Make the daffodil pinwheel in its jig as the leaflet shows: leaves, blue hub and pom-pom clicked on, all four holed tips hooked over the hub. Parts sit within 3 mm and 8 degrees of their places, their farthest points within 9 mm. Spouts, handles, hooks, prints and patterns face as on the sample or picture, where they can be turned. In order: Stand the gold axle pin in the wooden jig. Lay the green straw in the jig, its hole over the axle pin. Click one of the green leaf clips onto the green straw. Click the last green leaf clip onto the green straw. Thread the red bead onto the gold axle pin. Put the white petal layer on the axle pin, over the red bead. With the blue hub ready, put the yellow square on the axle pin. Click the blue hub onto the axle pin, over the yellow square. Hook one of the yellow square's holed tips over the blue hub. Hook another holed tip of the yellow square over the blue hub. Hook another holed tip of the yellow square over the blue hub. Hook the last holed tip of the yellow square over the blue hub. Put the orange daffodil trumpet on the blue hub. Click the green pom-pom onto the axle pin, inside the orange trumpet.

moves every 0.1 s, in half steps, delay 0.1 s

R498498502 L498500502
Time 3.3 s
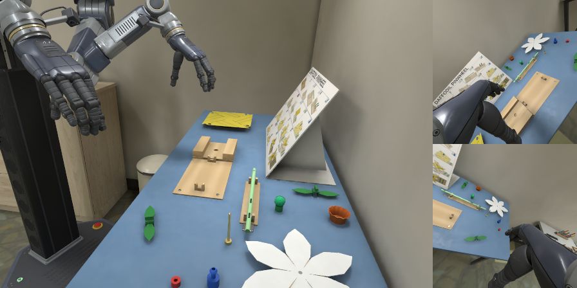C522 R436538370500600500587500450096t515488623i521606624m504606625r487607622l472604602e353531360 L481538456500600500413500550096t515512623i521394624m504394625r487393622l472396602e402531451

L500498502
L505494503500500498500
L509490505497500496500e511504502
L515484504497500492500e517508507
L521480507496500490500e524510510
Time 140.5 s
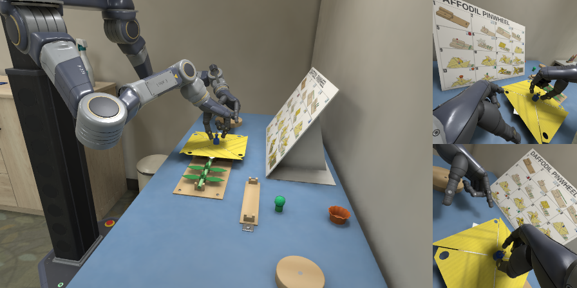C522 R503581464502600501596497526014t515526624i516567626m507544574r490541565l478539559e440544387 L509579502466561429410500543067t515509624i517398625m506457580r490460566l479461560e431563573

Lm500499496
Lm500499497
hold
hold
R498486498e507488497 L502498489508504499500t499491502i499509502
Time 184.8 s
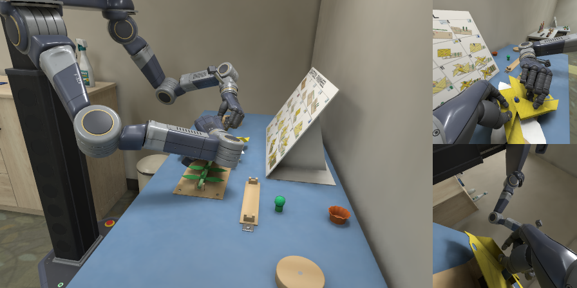C522 R491581461498561579458428555002t515536624i516562625m506543569r490541562l479540556e436552392 L506580474456582462435500576001t515465624i516442625m507456574r490460566l479461559e450565552

R492490469t500497500m500500502r500499503
R493484475m500500502l500500502
R495482483t500499500m500500502
Rm500500502r500500501l500499501
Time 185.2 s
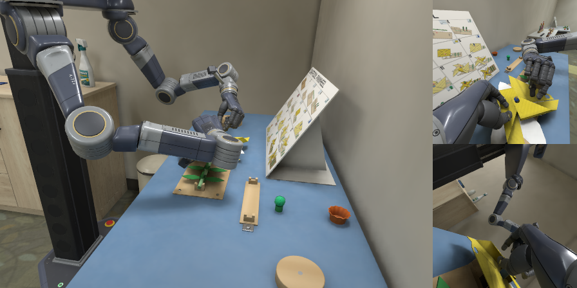C522 R490579455498561579458428555006t515532624i516562625m506543571r490540565l479540558e434552389 L506580474456582462435500576001t515465624i516442625m507456574r490460566l479461559e450565552

R498496498m500500502
Rm500500502
hold
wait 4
R500488498498502502500 L500502502
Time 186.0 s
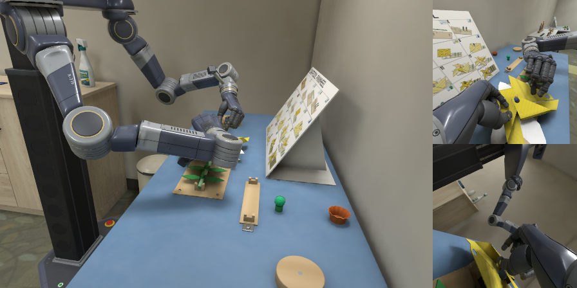C522 R490578455498561579458428555006t515532624i516562625m506543574r490540566l478539559e433551388 L506580474456582462435500576001t515465624i516442625m507456574r490460566l479461559e450565552

R497476496499508504500t500495500i499505500e487496484 L503492504500498500500
R497478494497518507500e467504476 L494480501500492500500
R496484491494528513500e451514477 L483474497498484500500
R494490489493532516500t500498500i500502500e443518480 L477480494496474501500t503499500
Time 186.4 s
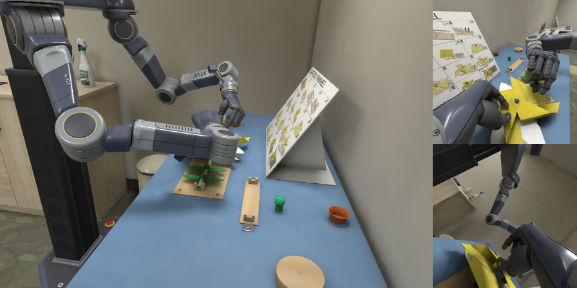C522 R490575454502563578464428559011t515528624i515565625m506543574r490540566l478539559e429552385 L506578474457582462433500574003t511467625i516442625m507456574r490460566l479461559e450565552

R494494489493532516500e444516484 L475488495496468501500t504498500
R496498489493532516500 L475494495496466503500t504498500
R498500488493532516500 L477498494496464503500
R498500488493532516500 L477500494496464503500
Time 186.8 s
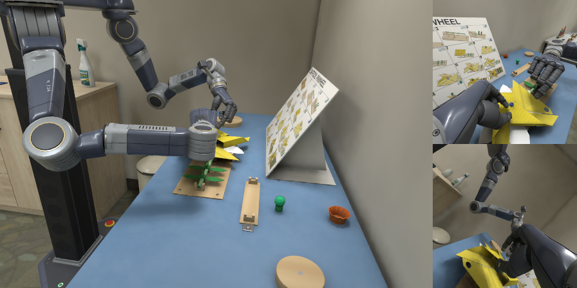C522 R490573451512568572489428569013t515527624i515567625m506543574r490540566l478539559e416556381 L501575473466580450418501557002t514466625i516442625m507456574r490460566l479461559e439571550

R496500489493532516500 L475500495496464501500
R496500491493532516500e450506493 L475500497498464500500
R496500491493532516500e454502492 L477502494496466503500
R496502491493532516500e456500494 L477508494496466503500
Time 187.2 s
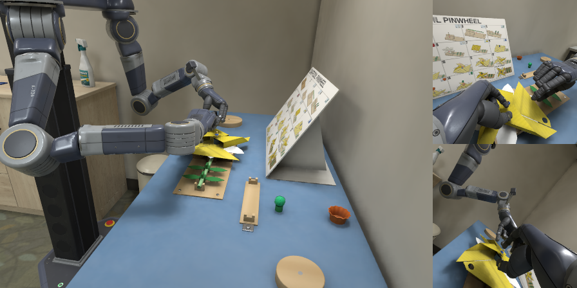C522 R490574448521575563519433572014t515527624i515567625m506543574r490540566l478539559e402558379 L496575471483578440404501528001t515465625i516442625m507456574r490460566l479461559e420577541

R498502490495532515500e460498491 L479514496498468502500
R498502490492532514500 L485518497498482500500
R498504490493532516500 L494522499
R498506490493532516500 L500518500
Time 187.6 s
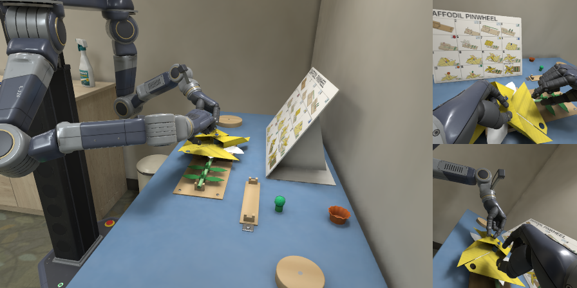C522 R490575445526580554541440568014t515527624i515567625m506543574r490540566l478539559e395558378 L493577469493576436401500511001t515465625i516442625m507456574r490460566l479461559e409578535

R498510490493532516500 L502512500500500500500
R498516488493530516500 L500510500
R496522489494528513500e488474478
R496526491495516507500e490486490 Lt497500499
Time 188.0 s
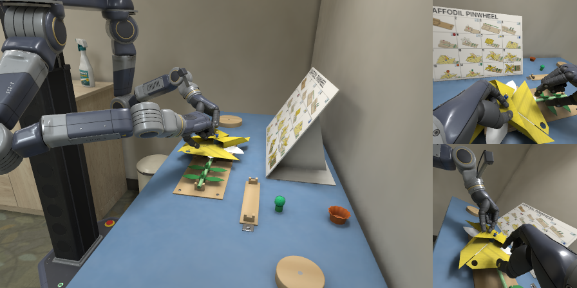C522 R490577442528586543564450558014t515527624i515567625m506543574r490540566l478539559e390554374 L493579469494576435401501510001t517465625i516442625m507456574r490460566l479461559e407578534

R499526492498506502500e493504503
R500516498e497508507 L498506500t496500500
Lt495500500
hold
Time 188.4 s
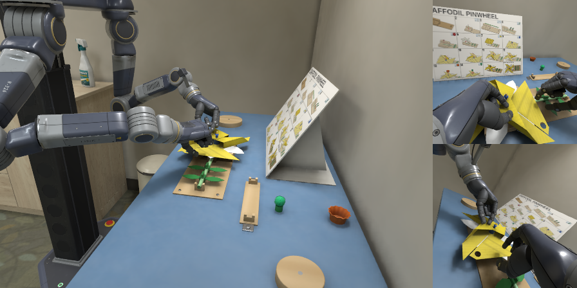C522 R490582440529587540570453554014t515527624i515567625m506543574r490540566l478539559e388553373 L493579469494576435401500510001t517465624i516442625m507456574r490460566l479461559e407578534

hold
R495508505500502500500 Lt494500500
R492514512500506500500
R497516517 Lt493500500
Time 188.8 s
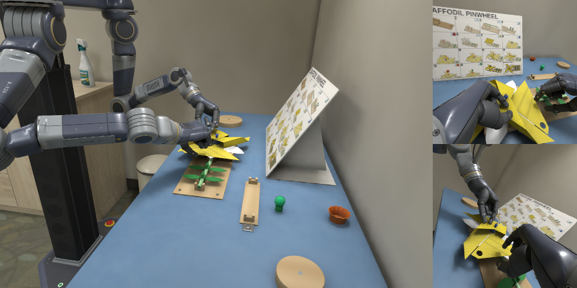C522 R489584441529587539571453553014t515527624i515567625m506543574r490540566l478539559e387553374 L493579469494576435401500510000t517464624i516442625m507456574r490460566l479461559e407578534

R502518520 Lt493501500
R504516520
R504510520
R503496516 Lt492501500
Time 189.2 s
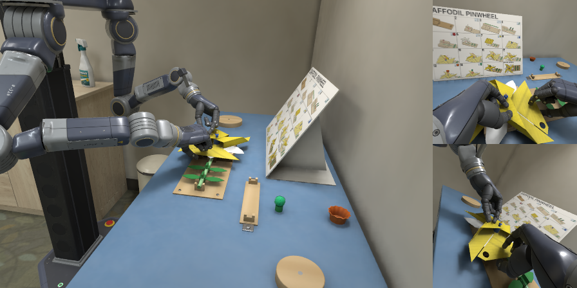C522 R490588445529587539571453552014t515527624i515567625m506543574r490540566l478539559e388555376 L493579469494576435401500510000t517464624i516442625m507456574r490460566l479461559e407578534

R502482512 L498508500502500500500t492502500
R506478509
R510480510
R512480510 L500508502t492502500
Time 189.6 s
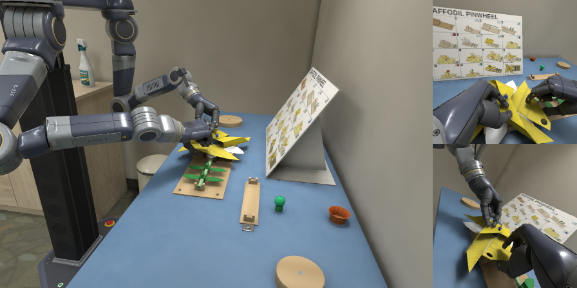C522 R491584447529587539571453552014t515526624i515567625m506543574r490540566l478539559e390555376 L493579469494576435400501510000t516464624i516442625m507456574r490460566l479461559e407578534

R514482508498500502500i500496500 Lt492503500
R514482501500498508500i500495500
R516482499501496516500i500495500
R514484497500494522500t500504499i500498499e555466478 Lt491502499
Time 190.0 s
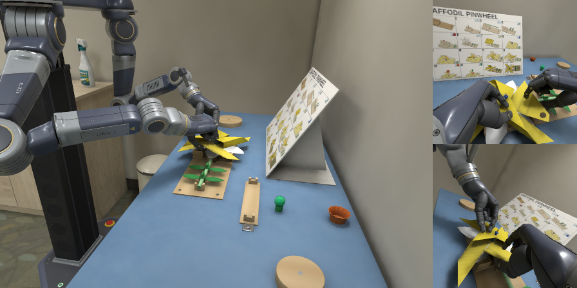C522 R494580448525589539573456553012t515526624i515563625m506543574r490540566l478539559e396554375 L493579469494576435401500510001t516464625i516442625m507456574r490460566l479461559e407578534

R510488498497494529500t501508498i501495498m500500498r500501498l500500498
R508492500494496532500t501512497i501492497m500500497r500500497l501500497 Lt491502499
R509494502492496532500t501509498m500500497
R509494504487498531500t500506499m500500497r500500497l501501497 Lt492502500
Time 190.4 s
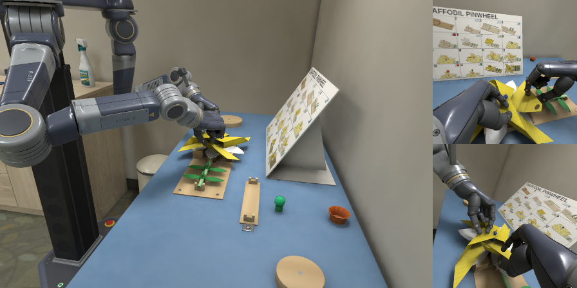C522 R496578448503593537579475557000t516535622i516556623m506543572r491540563l479539557e409546370 L493579469494576435401500510001t515465624i516442625m507456574r490460566l479461559e407578534

R512494508483500528500t500504500i500498500m500500497r500500497
R510494508486500523500i500498500m500500497r500500497l500501498 Lt492501500
R507496507489500516500t500503500i500497500m500500497r500500497l500500498
R503498504t500504499i500497499m500500497l500500498
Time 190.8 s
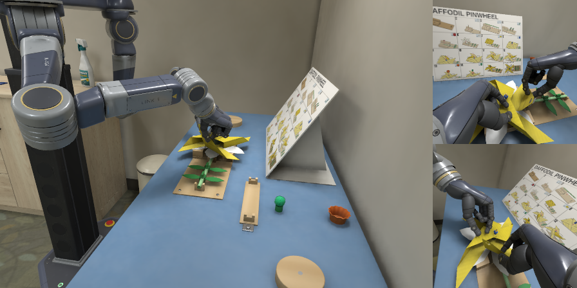C522 R497577448483595527581497559000t516538622i517553623m506543568r491540560l479540554e424536370 L493579469494576435401500510002t515466624i516442625m507456574r490460566l479461559e407578534

Ri500497499m500500497r499501498l500501498
R498500500500500500500t500502500i500499500m500500497r499501498
Rt500504499i500497499m500501498l500501499 Lt493500500
Rt500505499i500496499r500501499l500501499
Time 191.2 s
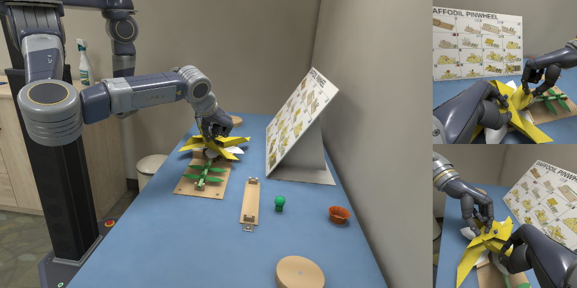C522 R497577448482595525581500559000t516539623i517553623m507544564r490541557l479541552e427535370 L493579469494576435401500510001t514465624i516442625m507456574r490460566l479461559e407578534

R500498502499500504500i501495499m500501499
R503498504496500511500r500501499
R507500505493502520500t501506498i501494498r500501499
R509502506493504528500t501507498
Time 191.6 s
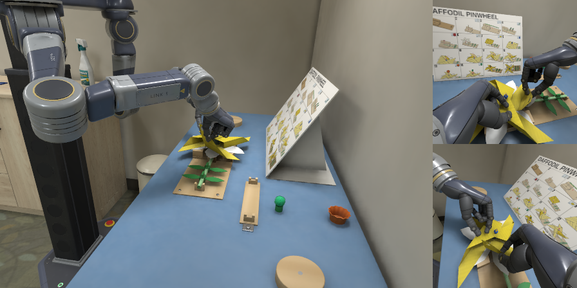C522 R498577449476594523581506558000t515539623i517552624m507545563r490542556l478542551e429533371 L493579469494576435401500510001t515465625i516442625m507456574r490460566l479461559e407578534

R509502506492504532500r500501499e555466524
R509502506490506534500
R509502504490510532500
R507502505492512532500
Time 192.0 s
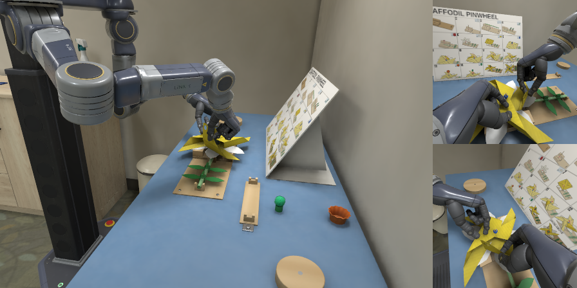C522 R499577450454587519579530554000t516539623i517551623m507545563r490543556l478542551e440527376 L493579469494576435401500510001t515465625i516442625m507456574r490460566l479461559e407578534

R507504505494512532500
R507504503493512530500 Lt494501499
R507504503491514530500
R507504503493518530500
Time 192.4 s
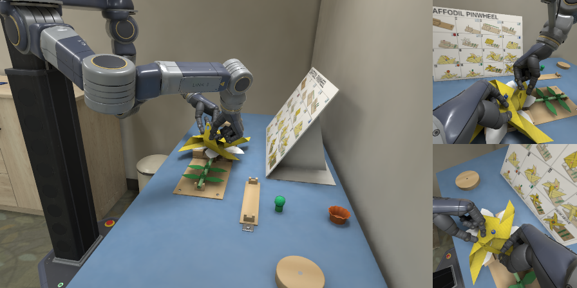C522 R500578450436574520574551544000t516540623i517552623m507545563r490543556l478542551e448524383 L493579469494576435401500510001t515465624i516442625m507456574r490460566l479461559e407578534

R507504503493520526500
R504504501494524523500e518490519
R504504499495528519500 Lt494500500
R502504500495530515500
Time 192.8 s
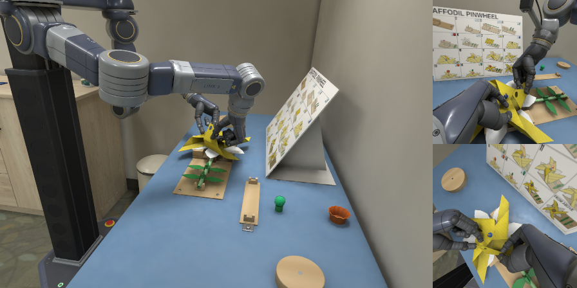C522 R501578451427560531568569527000t515540623i517552623m507545563r490543556l478542551e454522389 L493579469494576435401500510001t515465624i516442625m507456574r490460566l479461559e407578534

R502506500496528513500
R502504500498522509500
R500502500497514505500 Lt494501500
R498502500498506502500
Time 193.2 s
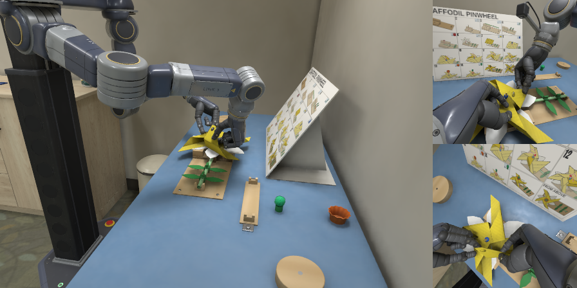C522 R502579451428556541566574514000t515540623i517552623m507545563r490543556l478542551e453523388 L493579469494576435401500510001t515464624i516442625m507456574r490460566l479461559e407578534

hold
hold
hold
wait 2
R500500502
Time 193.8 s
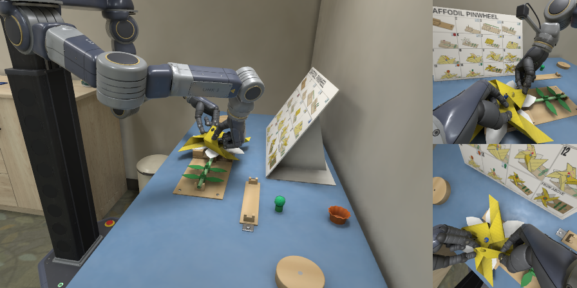C522 R502579451428556542566574513000t515540623i517552623m507545563r490543556l478542551e453523388 L493579469494576435401500510001t515464624i516442625m507456574r490460566l479461559e407578534

hold
Rt502507497
hold
hold
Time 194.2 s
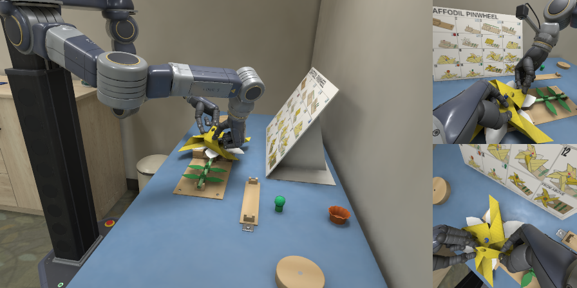C522 R502579451428556542566574513000t516540623i517552623m507545563r490543556l478542551e453523388 L493579469494576435401500510001t515464624i516442625m507456574r490460566l479461559e407578534

hold
hold
Lt494502501
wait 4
R507500507497500496500t502505499i500496499 L498510498t494503499
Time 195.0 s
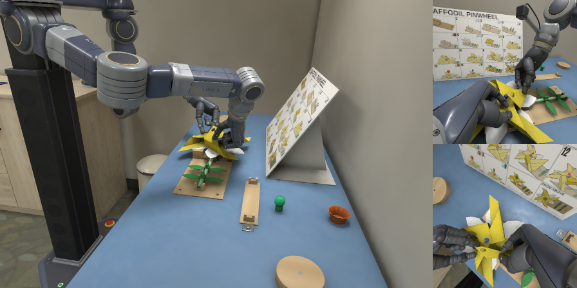C522 R502579451428556542566574513000t516540622i517552623m507545563r490543556l478542551e453523388 L493579469494576435400500510000t515464625i516442625m507456574r490460566l479461559e407578534

R514502510494498491500t502503500i500498500
R512506508t502502500r500500501
R505508505i500499499m500500501l500499501
R498508502i500498499m500500502r500500502
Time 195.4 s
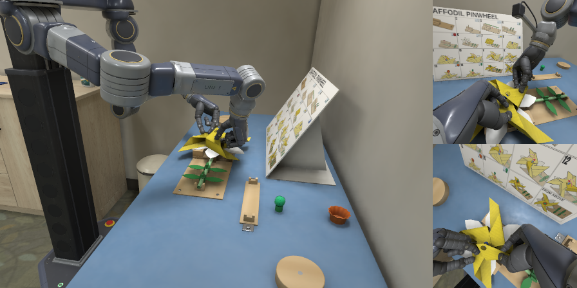C522 R505580453430560540568572512000t516539623i517553624m507545563r490543556l478542551e454523390 L493579469494576435400500510001t515465624i516442625m507456574r490460566l479461559e407578534

R496508501t500502499l501499502
R498510500t500502500i500499500m500499502r500499502
Rm500499502
R501506504l500500501
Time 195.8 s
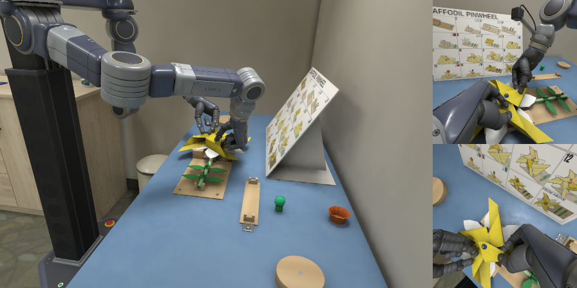C522 R505582452430560540568572512000t517537624i517552624m507544565r490542558l479541553e454523390 L493579469494576436400501510001t515465624i516442625m507456574r490460566l479461559e407578534

Rm500500501r500500501
R501504504t499503499m500500501l500500501
R501504504 Lt494502501
R501504504m500500501
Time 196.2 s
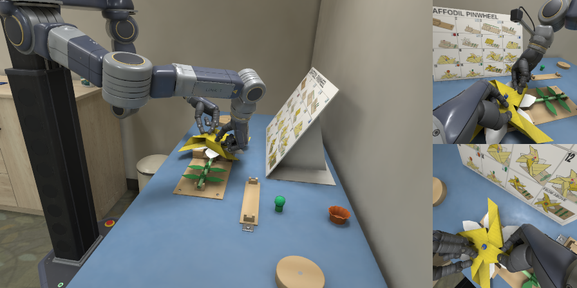C522 R505582453430560540568572512000t517537624i516553625m507544567r490542560l478541554e455523391 L493579469494576436400500510001t515465624i516442625m507456574r490460566l479461559e407578534

R499504504
hold
R496504503r500500501
R492504500 Lt495503500
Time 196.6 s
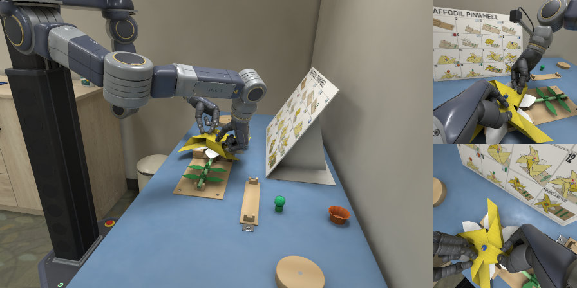C522 R505582453430559540568572512000t517537624i516553625m507544568r490542560l478541554e455523391 L493579469494576436400501510000t515464625i516442625m507456574r490460566l479461559e407578534

R489504498
hold
R494504501t498503499
hold
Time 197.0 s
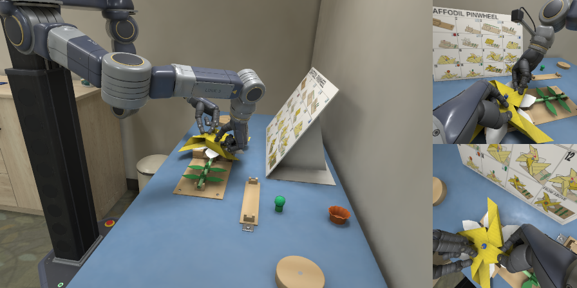C522 R505582452430560540568572512000t517537624i516553625m507544568r490542561l478541554e454524390 L493579469494576436400501510001t515465624i516442625m507456574r490460566l479461559e407578534

hold
hold
hold
hold
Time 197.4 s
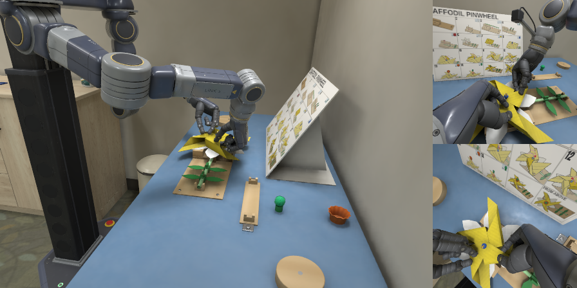C522 R504582452430560540568572512000t516536624i516553625m507544568r490542561l478541554e454524390 L493579469494576436400501510001t515465624i516442625m507456574r490460566l479461559e407578534

Lt495503500
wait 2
Rt499502500i500499500
R496502501t500501500i500501500
R496500501t500499500i500502500
R496498501t500497500i499503500
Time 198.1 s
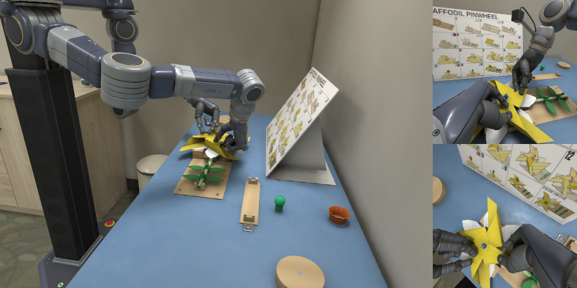C522 R504582452430560540568572512000t516536624i516554625m507544568r490542561l478541554e454524390 L493579469494576436400500510001t515465624i516442625m507456574r490460566l479461559e407578534

R496496501t500496500i499503500
R496494501
R498494500i500503500m500500501 Lt496502500
R500494498i500504500m500500502r500500502l500500502 Lt496502501
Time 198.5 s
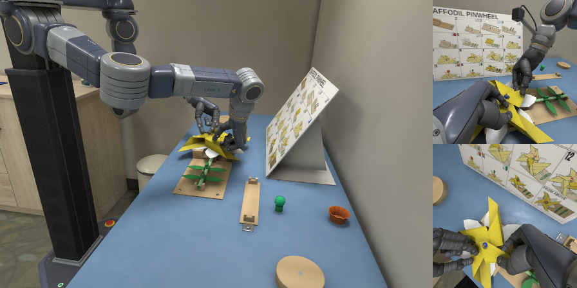C522 R504581452430560540568572512004t516532624i516557625m507544568r490542561l478541554e454523390 L493579469494576436400500510001t515465624i516442625m507456574r490460566l479461559e407578534

R507494495t499500500
R516496489i499503501m500500502 Lt495502501
R521494484m500500502r500500502l500500502 Lt495502500
R523490483m500500502e513488514
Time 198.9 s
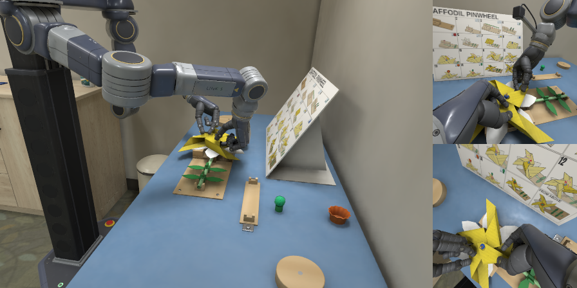C522 R506580451430560540568572512006t515532624i516561625m507544570r490542562l478541556e454523390 L493579469494576436400500510001t516465625i516442625m507456574r490460566l479461559e407578534

R520486486m499500502r500500502e508484509
R512484490m499500502r500499501l500499501e505486505
R505488495m500500502r500499501
Rm500500502
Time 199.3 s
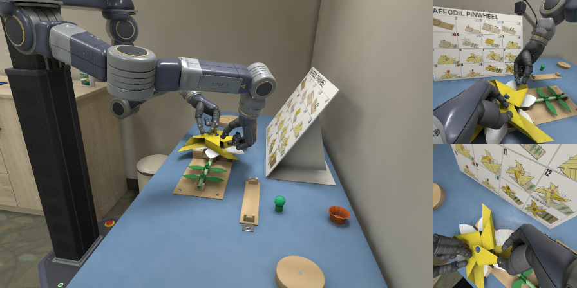C522 R510577448430560540568572512006t515532624i515562626m506544573r490541565l478540558e456520392 L493579469494576436400500510001t516465624i516442625m507456574r490460566l479461559e407578534

Rr500499501l501500501
hold
Rl501500501
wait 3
L498500502
L497492505
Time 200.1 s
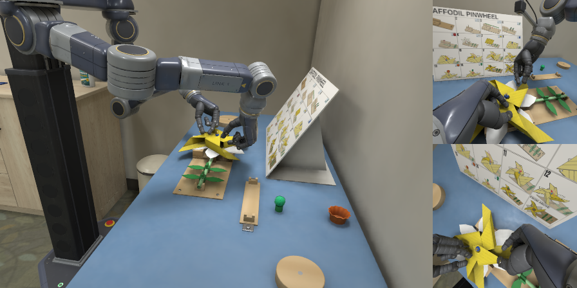C522 R510577448430560540568572512006t515532624i515562626m506544574r490540566l479539559e456520392 L493579469494576436401500510001t516465624i516442625m507456574r490460566l479461559e407578534

R498498500 L500474508
L500458510
L500460510t503499500
L500472508
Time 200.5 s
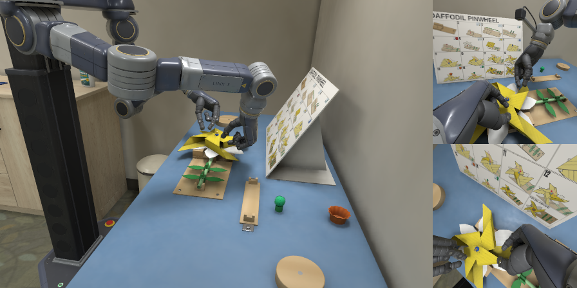C522 R511577448430560540568572512006t515532624i515562626m506544574r490540566l479539559e456520392 L494573471494577436401500510003t511466625i516442625m507456574r490460566l479461559e413578537

L499486504t503498500
Lt502499500
hold
hold
R500492498
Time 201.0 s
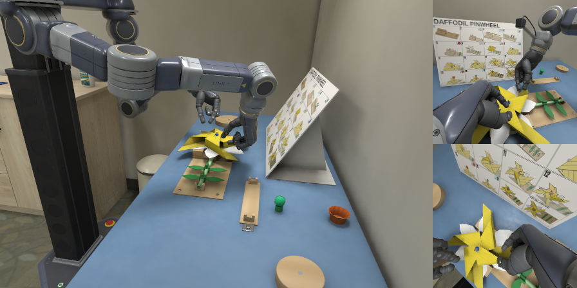C522 R511577448430560540568572512006t515532624i515562626m506544574r490540566l479539559e456520392 L494570472494577436401500510001t515465625i516442625m507456574r490460566l479461559e414578538

R503482493
R504470491
R506462489
R506468489
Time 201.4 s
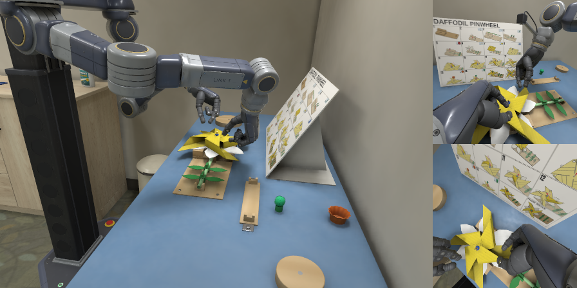C522 R512572446430560540568572512006t515532624i515562626m506544574r490540566l479539560e457517392 L494570472494577436401500510001t515465625i516442625m507456574r490460566l479461559e414578538

R501478494
R500488498
hold
hold
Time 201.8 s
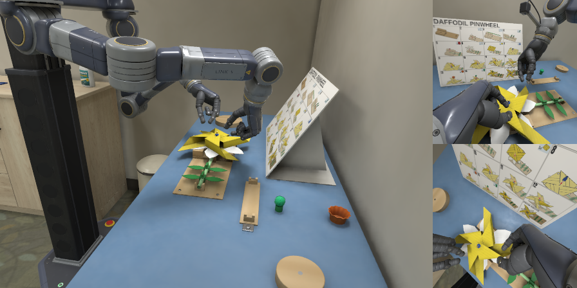C522 R513568445430560540568572512006t515532624i515562626m506544574r490540566l479539560e457515392 L494570472494577436401500510001t515465625i516442625m507456574r490460566l479461559e414578538

R487500496503502495500
R472500491508504488500
R457500486512506479500e439520426
R446502482516508475500
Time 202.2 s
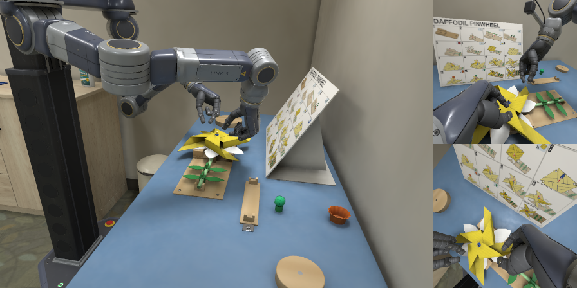C522 R509569443435562544573567513006t515532624i515562626m506544574r490540566l479539560e449518381 L494570472493577436401500510001t515465625i516442625m507456574r490460566l479461559e414578538

R439502481517510472500
R440500483517510472500
R440500485515508473500
R440502485515508473500e395544463
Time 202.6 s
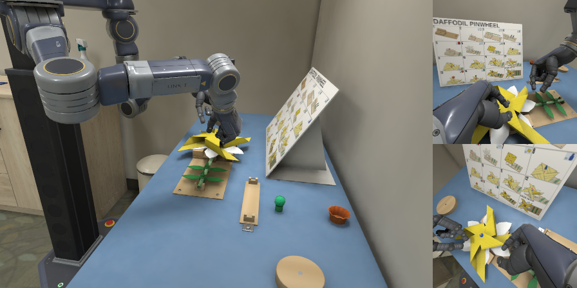C522 R498569440451568555585551514006t515532624i515562626m506544574r490540566l479539560e432526369 L494570472494577436401500510001t515465625i516442625m507456574r490460566l479461559e414578538

R440502483517508472500e388548476
R442502482517508472500e382554491 L498498500
R442504482517508472500e381558508
R440504483518508474500e378558523
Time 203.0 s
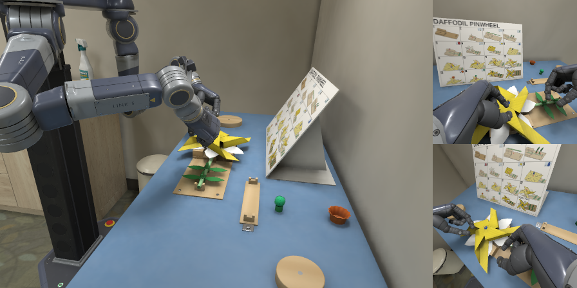C522 R485570436472568567596526513006t515532624i515562626m506544574r490540566l479539560e400540364 L494570472494577436401500510001t515465625i516442625m507456574r490460566l479461559e415578538

R440504483516508475500e377556539
R444504484516508475500e386550552
R455502488512506479500
R470500491508504486500
